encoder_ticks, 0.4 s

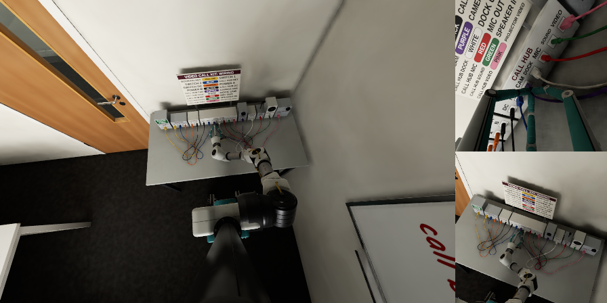R joints 49 9 -115 54 -32 -63 -45, 723 13 39, 97 0 -24, -24 0 -97, 1, tips 0 -8 197, 6 4 198, -4 3 197. Torso joints 484. Base. Camera 32 -12 1203, 36 -4 -93, -13 -99 0
2604,2152,735,2662,1680,1334,1533,1,0,-8,197,6,4,198,-4,3,197,484,0,0,2048

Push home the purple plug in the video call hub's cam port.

2611,2144,738,2645,1686,1350,1531,21,0,10,190,-18,-10,186,17,-10,186,484,0,0,2048
